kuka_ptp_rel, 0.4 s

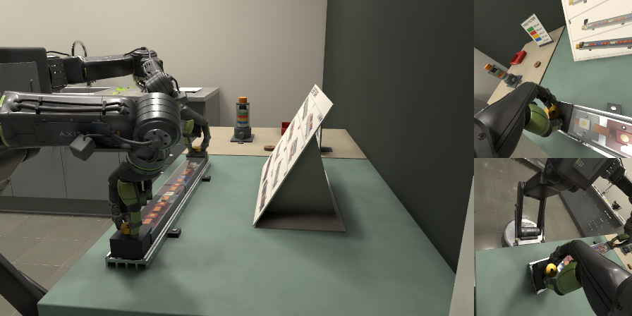R joints 87 45 -90 64 122 -102 -112, 482 -291 72, 0 -1 -100, -69 72 -1, 26, tips 15 27 124, 24 66 125, 7 69 125, -10 40 66, -21 39 59. L joints 97 51 -105 118 55 -92 113, 479 259 70, 1 -1 -100, -72 -69 0, 24, tips 15 -27 125, 24 -66 125, 6 -66 126, -10 -40 66, -21 -39 60. Torso joints 380. Base. Camera 743 -874 368, -12 95 -28, 99 12 0

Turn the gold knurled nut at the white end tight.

R: PTP_REL {A1 0.11, A2 15.36, A3 -0.84, A4 19.15, A5 -0.08, A6 29.26, A7 39.60}
R: GRIP(6.8)
R: SET_thumb({thumb_x 1.4, thumb_y 14.9, thumb_z -4.4})
R: SET_index({index_x -1.1, index_y -4.9, index_z -1.7})
R: SET_middle({middle_x -0.9, middle_y -8.7, middle_z -2.4})
R: SET_ring({ring_x 0.1, ring_y -0.1, ring_z -2.9})
R: SET_little({little_x 0.1, little_y 0.0, little_z -2.2})
L: PTP_REL {A1 5.35, A2 13.31, A3 -6.07, A4 1.30, A5 3.08, A6 33.45, A7 -48.17}
L: GRIP(6.7)
L: SET_thumb({thumb_x 1.3, thumb_y -15.6, thumb_z -4.9})
L: SET_index({index_x -0.8, index_y 5.8, index_z -2.1})
L: SET_middle({middle_x -0.7, middle_y 7.7, middle_z -3.2})
L: SET_ring({ring_x 0.0, ring_y -0.5, ring_z -2.7})
L: SET_little({little_x 0.2, little_y 0.0, little_z -2.5})
SET_torso({t1 -1.4})
